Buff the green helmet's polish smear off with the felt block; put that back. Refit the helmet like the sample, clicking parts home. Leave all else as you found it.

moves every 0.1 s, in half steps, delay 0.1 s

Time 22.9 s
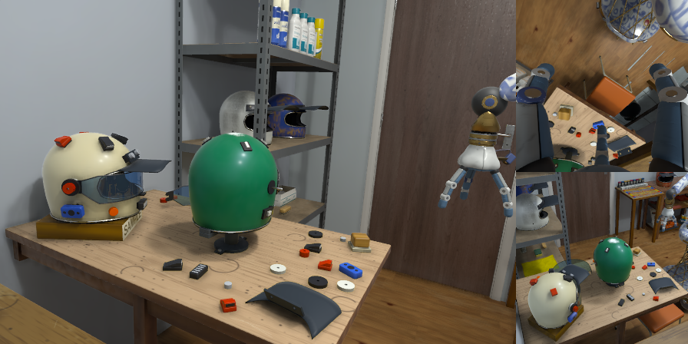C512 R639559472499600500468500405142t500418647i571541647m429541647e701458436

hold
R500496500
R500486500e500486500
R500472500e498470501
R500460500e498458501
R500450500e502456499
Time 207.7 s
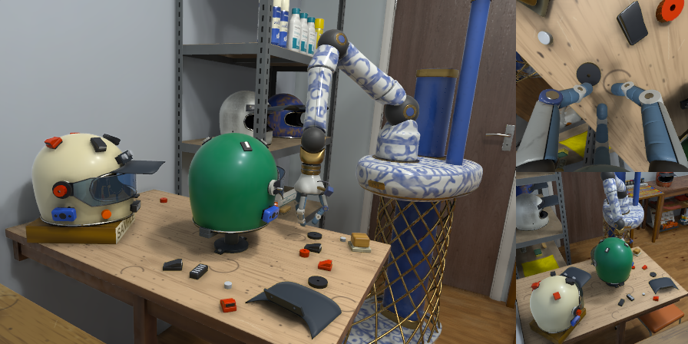C512 R543592519499600499400499500033t500475647i521512646m479512646e559458554

Rt500490500i510505500m491505500
Rt500491500
hold
hold
hold
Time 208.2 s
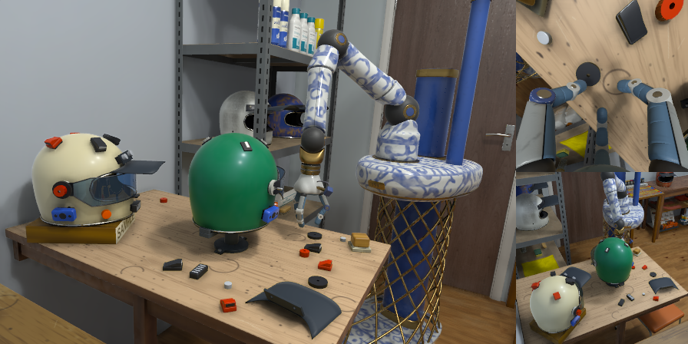C512 R543592519499600499400499501053t500465647i530517646m470517647e559458554

hold
hold
R501500502
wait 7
R504500498497506499500t500497500i502502500m497502500
R510500498495516498500
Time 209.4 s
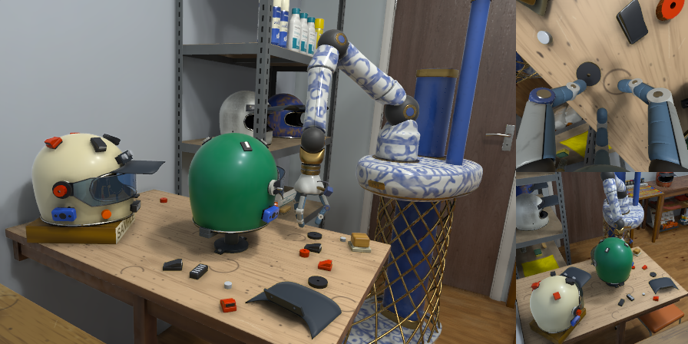C512 R543593519499600499400499501054t500465647i531517646m470517647e559458555

R518500496492532497500
R524500495488544493500
R522496496484550485500
R519492498483550479500
R513492500484546472500
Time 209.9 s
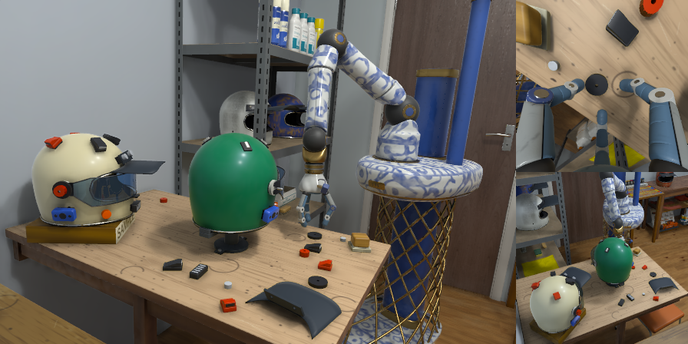C512 R548592518505599488407509535060t500462647i532519646m467519647e559457558

R510494502484542466500
R506498504484538461500e465574627
R502500504486532460500e473588624
R499502503487522468500
R501502502491514480500e493552554
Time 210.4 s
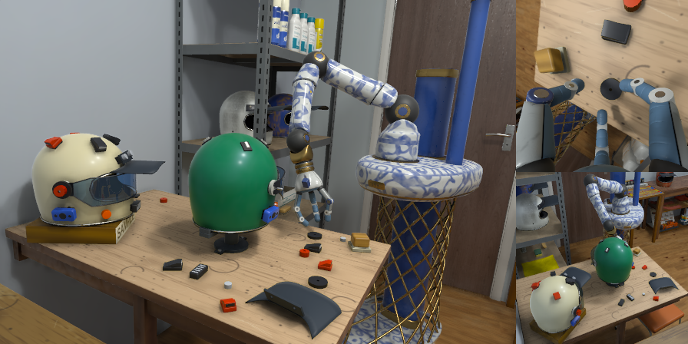C512 R551591518528591470432541561060t500462647i532519646m467519647e551471585

R502500499496506491500
hold
hold
hold
hold
R502508499
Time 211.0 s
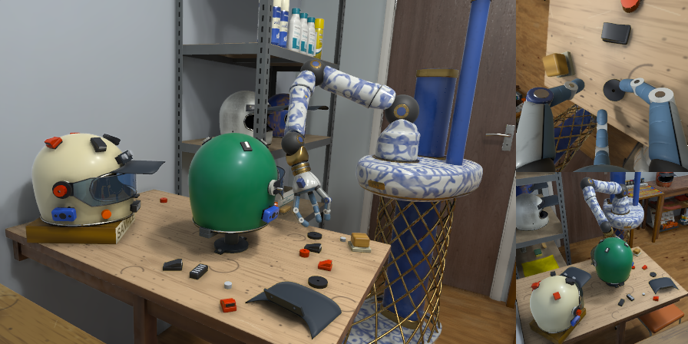C512 R551591518532588466437547562060t500462647i532519646m467519647e550478593

R504518498
R505530497
R505540497500502500500
R505538496
R505528496
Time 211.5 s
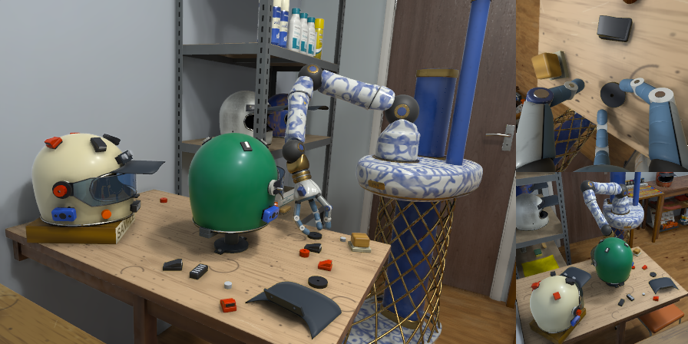C512 R552598517532588466438547563060t500462647i532519646m467519647e548482591

R503516496
R502508499
R502508499i501501501
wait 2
Rt500505500i496499501m504500501
R503504496m508498501
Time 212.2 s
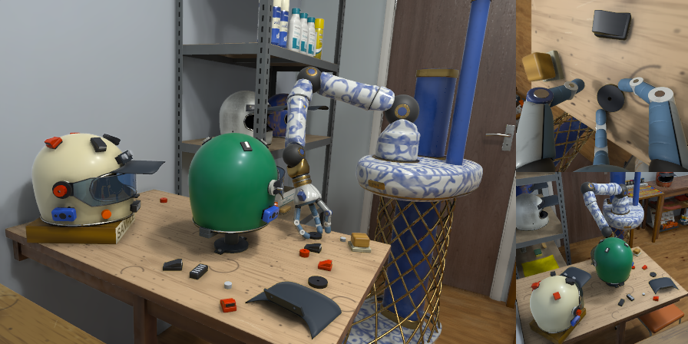C512 R552601517532589466438546563058t500462647i532517646m467516646e547484590

Rt500505500m508498501
Rt500505500i496499501m504500501
Rt500502500i499501500m501502500
Rt500503499i495499499m505499499
Rt500505498i491497497m510497497
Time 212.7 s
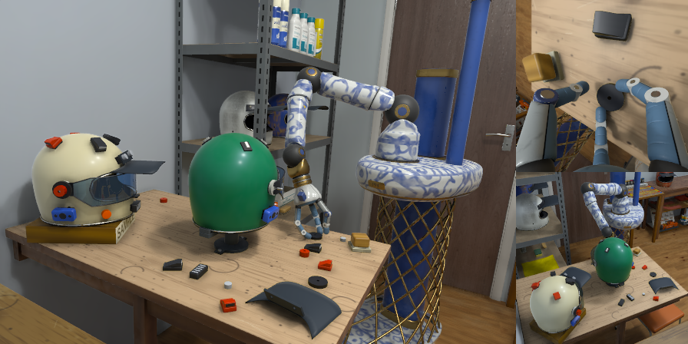C512 R552601517532588466438547563047t500470647i529515646m472514646e547484590

Rt500507497i487495496m513495496
R500498500t500506498
R499490503t500503499
R495470504
R494456507t500496502i493500499m507501499
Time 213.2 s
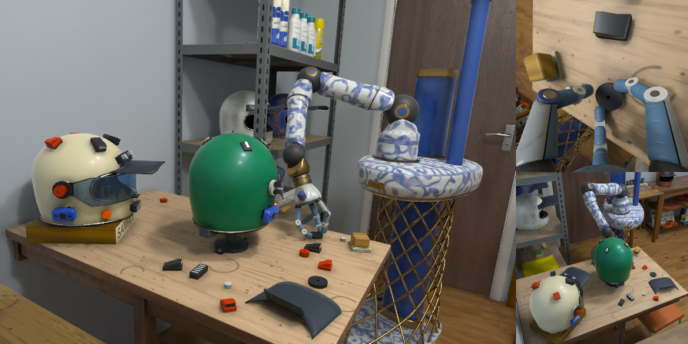C512 R552600517532588466438547563039t500477644i528512646m473511646e548484590

R494456507
R495464504t500497501
R496480502i493500498
Rm507499498
hold
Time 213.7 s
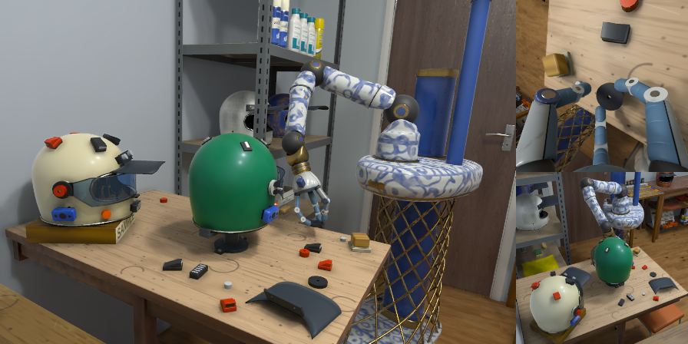C512 R551591518532588466438547563043t500473645i529513646m473513646e551478594

hold
hold
R498488490503502505500
R492474479505506511500
R488450461511510519500
R484428448516516528500
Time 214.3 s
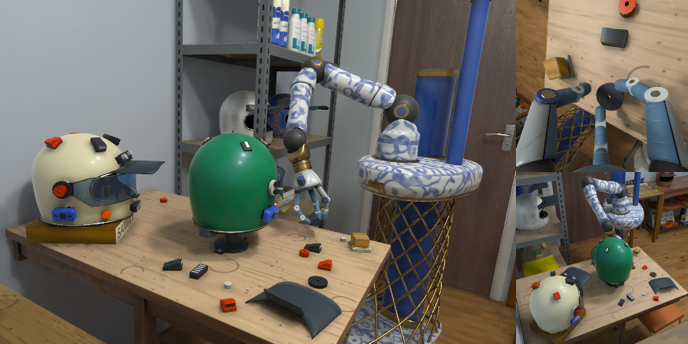C512 R550588516528590467437543565043t500473645i529513646m473513646e551474591

R482414440517518536500e572366377
R486408438517518541500
R490406441516518543500
R495406443515518546500
R498406444513518551500
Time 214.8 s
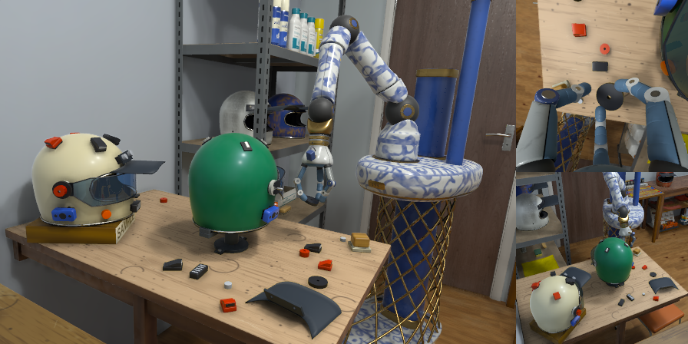C512 R545567501493598479440513579043t500473645i529513646m473513646e572442561

R499412447512518552500
R496422451508518554500
R494438454505518557500
R490454456502516559500
R487472458497514559500
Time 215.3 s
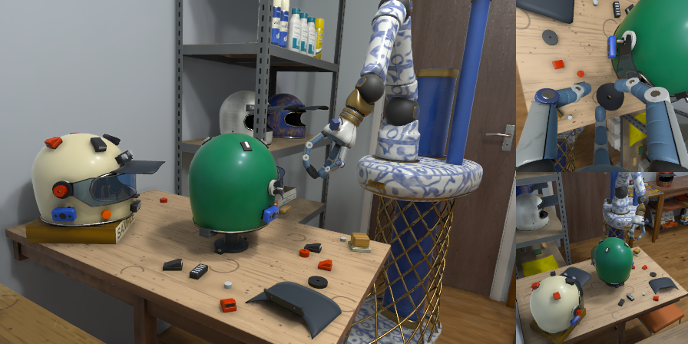C512 R544545488447584492456481588043t500473645i529513646m473513646e602431541

R481494460494514558500
R477512460492516557500
R469534459490516558500e480588383
R461554461487514557500
R455572462487512553500
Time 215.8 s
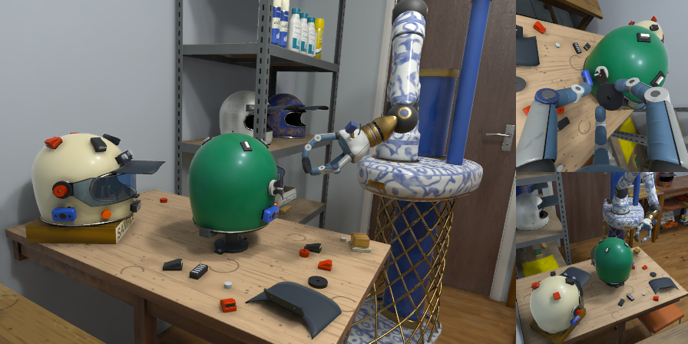C512 R538543477412547498483471594043t500473645i529513646m473513646e603443518

R454580464487512548500
R464566475490508536500
R476546487495504522500
R487524500
hold
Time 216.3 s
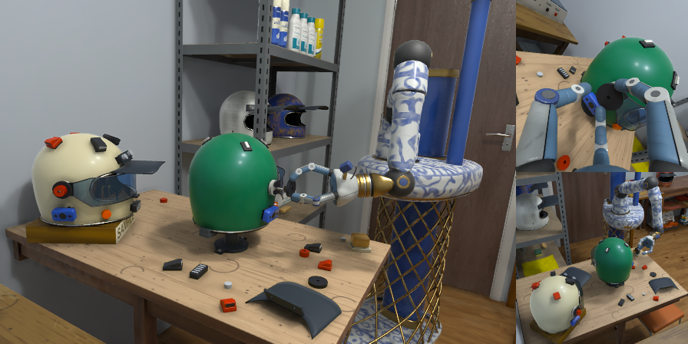C512 R528557468401514504501478598043t500473645i529513646m473513646e600474495

hold
hold
hold
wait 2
R497500504500502500500
R494500505499502498500
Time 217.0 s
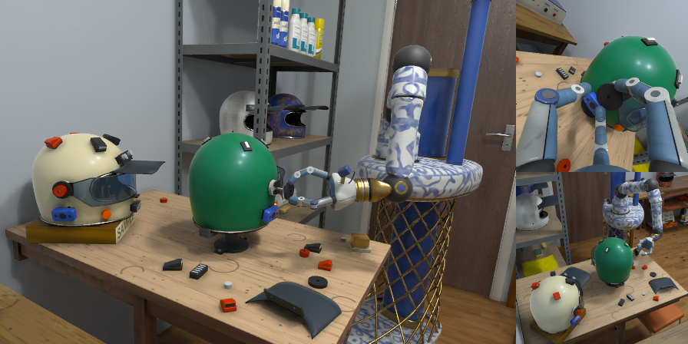C512 R527559469401513504501478598043t500473645i529513646m473513646e599475495

R487500510
R484500512499502498500
R484500512499502498500
R488500508
R493500503
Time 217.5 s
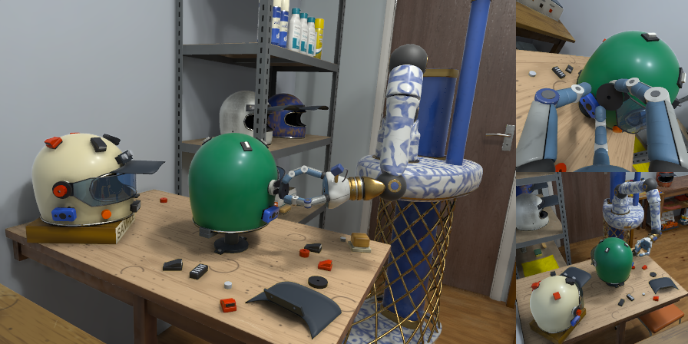C512 R524559471401514506503478598043t500473645i529513646m473512646e597475496

R495498503t500501500i492499499m508499498
R495498503t500502499i491499498m509499497
Ri490498498m511498497
Rt500503499i489498497m512498497
Ri488498497m512498496
hold
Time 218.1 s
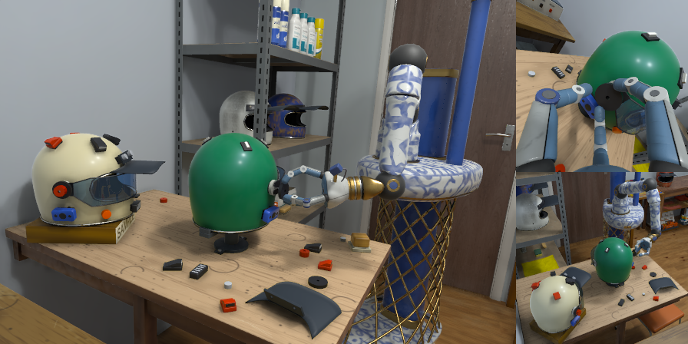C512 R524559471401514506502478598040t500475644i529511646m473511646e597475496

hold
hold
R497496504
R497494504
Rm512499497
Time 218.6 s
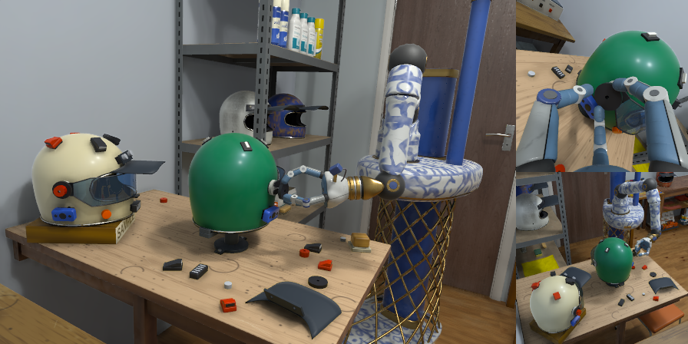C512 R524559472401514506502478598039t500477644i528510645m473510645e597474496

hold
Rt500498500i491501498m509500498
Rt500496501i493502499m506502499
hold
R498500501
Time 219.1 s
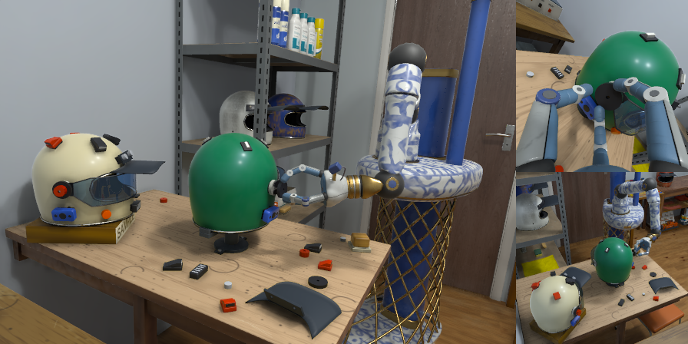C512 R523558472401514506503479598041t500475644i528511646m473511646e597474496

hold
hold
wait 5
R498500501
R495500503
R490498507
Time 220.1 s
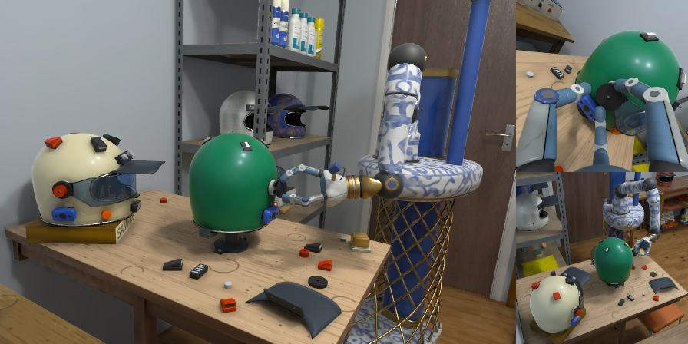C512 R523558472401514506503479598043t500473645i528512646m472512646e597474496

R486498509
R488500508
R492500506
hold
hold
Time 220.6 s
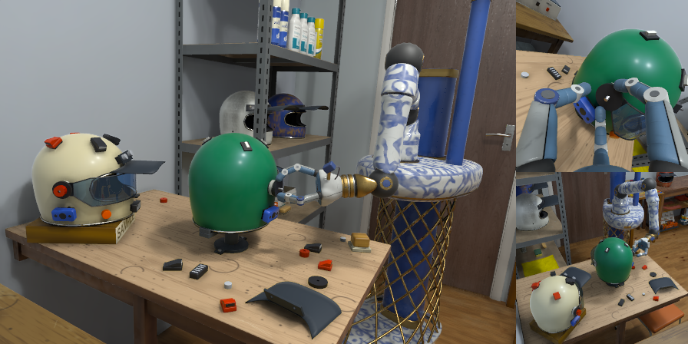C512 R520558474401514506503479598043t500473645i528512646m472512646e595474497

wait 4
Rt500499500i495501499m506500499
Rt500495501i498503500m502503500
Rt500491501i503505500m497505500
Rt500491501i504506500m496506500
Rt500494501i504506501m496506501
hold
Ri501501500m499501500
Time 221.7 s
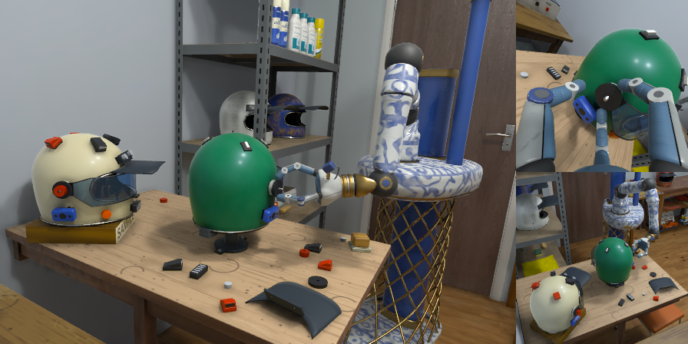C512 R520558474401514506503479598057t500463646i532518646m469518646e595474497

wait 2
R501500497
hold
R504498498
R506498499
R509498500
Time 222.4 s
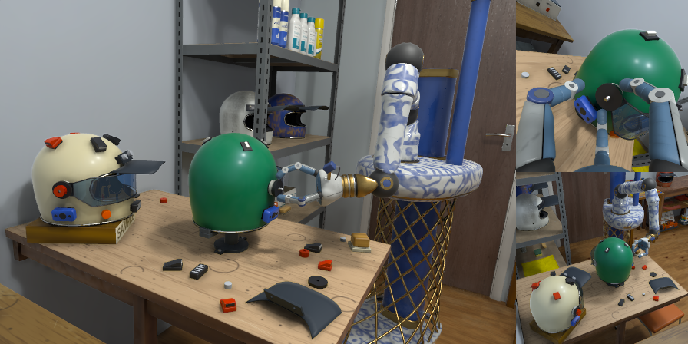C512 R521558473401514506503479598059t500463647i532519646m468519646e595474497

R513498498
R514498498
R513498498
hold
hold
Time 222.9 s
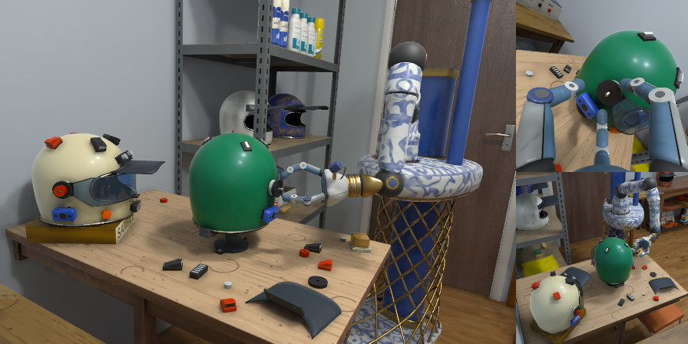C512 R524558473401514506502479598059t500463647i532519646m468519646e597473497

hold
R504496500505500497500t500506500i496497500m504497500
R512490501514500496500t500511500i491495500m509494500
R519486502529502491500t500508500i493496500m507496500
R526484503541502485500t500504499i495497499m505497499
R529490506545500479500t500502500i499500500m501500500
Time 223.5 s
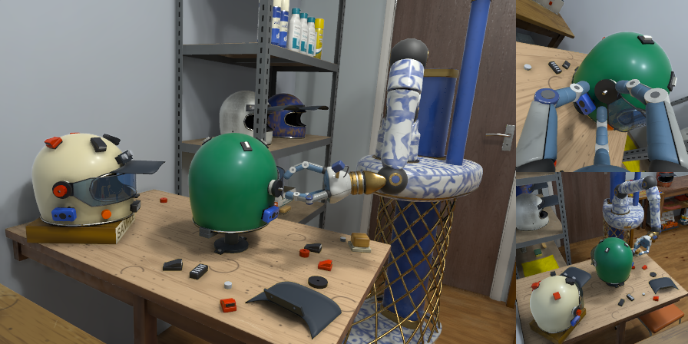C512 R526556473402517508502468595043t500471647i526515646m474515646e598470498

R526498508544498472500t500501500i499500500m501500500
R522508509542494467500t500504499i495497499m505497499
R520516510539492461500t500502500i499499500m501499500
R517524512536488459500i499499500m501499500
R512528512530486457500t500504499i496497499m505497499
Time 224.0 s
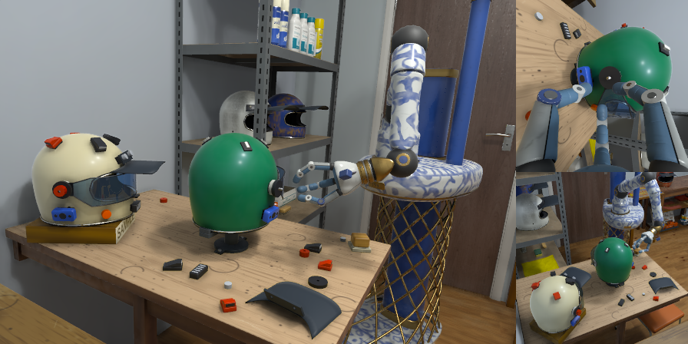C512 R533557475409538514485435574035t500475646i522513646m478513646e599461503

R510532513526482457500t500501500i500500501m500500501
R508536512522480454500t500504499i496498499m504498499
R506538513520478453500t500498501i501501501m498501501
R504540514517476452500
R504542514514474451500t500497501
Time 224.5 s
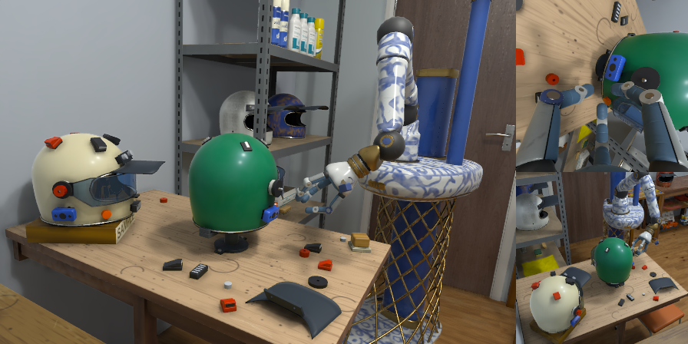C512 R536567478428568513446433552030t500478646i520512646m480511646e591455512

R503544512511472453500
R501544511506470453500
R501544511504470454500
R499546512504470452500
R499546512502470453500
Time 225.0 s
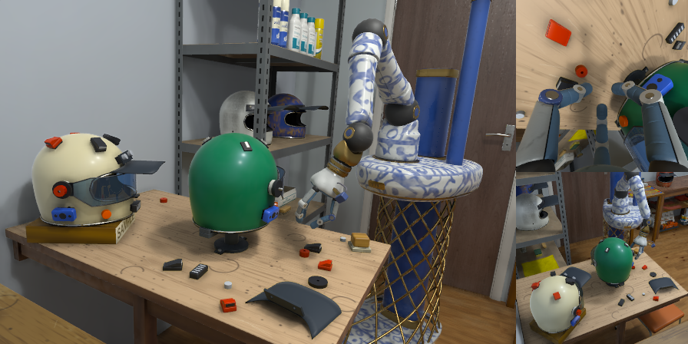C512 R538579481460591505413460527034t500475647i522512647m478512647e576456523

R498544510498470454500
R500540509495470458500
R499532507496478469500
R500520504497486479500
R501510502499494489500
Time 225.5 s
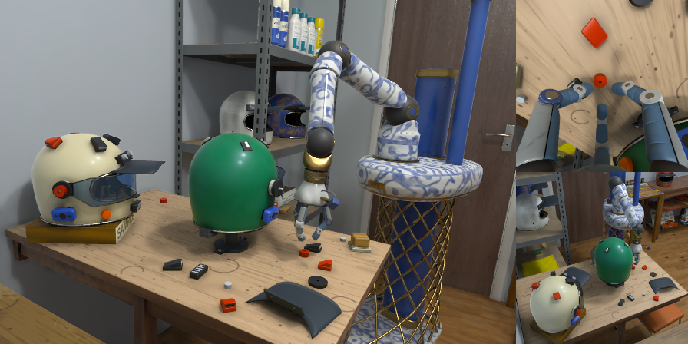C512 R538590483495600499400495503034t500475647i522513647m478512647e556470539

hold
hold
hold
hold
R500508500
R500520500
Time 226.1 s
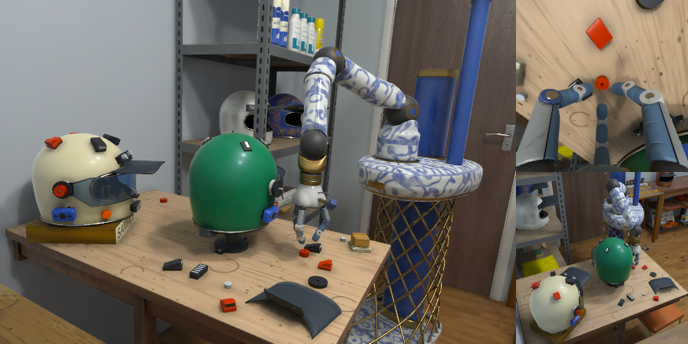C512 R539591483500600498400500500034t500475647i522513647m478512647e554473541

R499536498
R499544498500498500500
R502538499
R500528500
R500518500
